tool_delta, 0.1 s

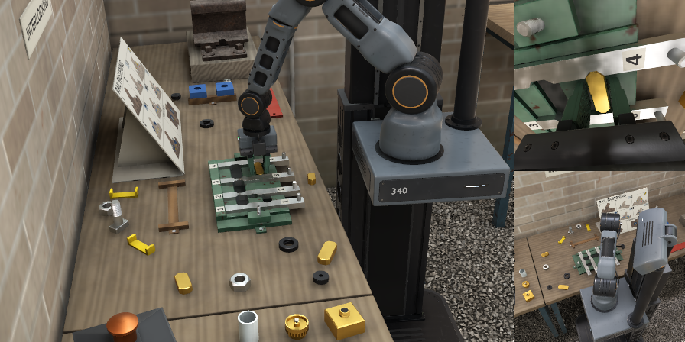R -33 842 1520, 0 100 0, 99 0 13, 28. Base. Camera 874, -2 49 87, 100 4 0

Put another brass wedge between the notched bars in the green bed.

R500501490500500500507 B500500500
